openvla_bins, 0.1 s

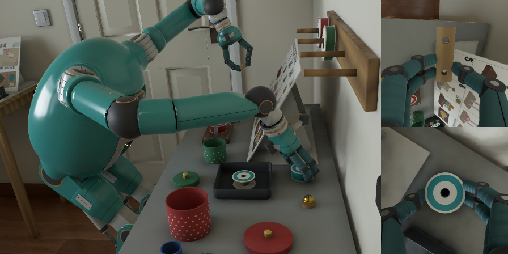R 283 108 986, 53 70 47, 37 30 -88, 50, tips 0 -34 145, 12 33 147, -12 33 146. L 193 -228 1412, 47 85 22, 85 -38 -36, 18, tips 0 18 144, 12 -17 145, -12 -17 146. Base. Camera 1287, -12 -92 -38

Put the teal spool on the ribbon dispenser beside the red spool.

127 122 126 128 128 128 72 128 128 128 128 128 128 128 128 128 128 128 128 128 128 128 7 128 128 128 128 128 128 128 128 128 128 128 128
